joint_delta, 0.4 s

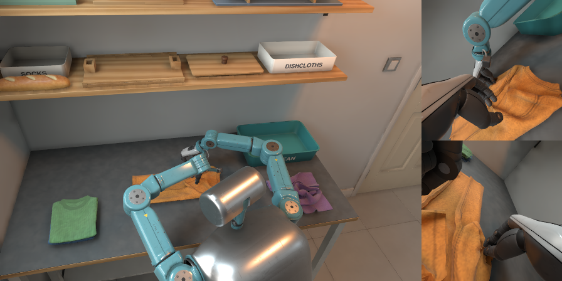R joints 122 36 -99 80 95 -51 6, 703 -148 816, 0 0 -100, 78 62 0, 0, tips 14 40 125, 22 49 125, 3 48 124. L joints 130 5 -88 96 73 -80 73, 553 -89 893, 0 0 -100, -94 35 0, 25, tips 15 -27 124, 21 -67 125, 4 -67 125. Torso joints 80. Base. Camera -243 492 1950, 59 -48 -64, -59 -81 7

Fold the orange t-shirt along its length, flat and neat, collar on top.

R500503505497506496487500t505537481i495476487m502491495 L499495499492499501498501t500500500i500500500m500500500 B500500500
